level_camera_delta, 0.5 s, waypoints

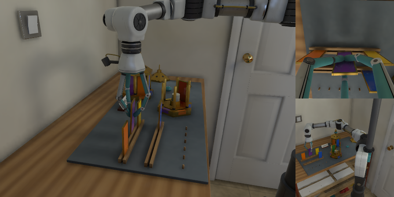R -47 326 655, 0 100 0, 65 0 76, 3, tips 0 -8 199, 5 1 199, -9 5 200. Base. Camera 441, 1 38 92, 100 -2 0

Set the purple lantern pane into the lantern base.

R522402534502456497497t500505498i493499497m509494497 B500500500
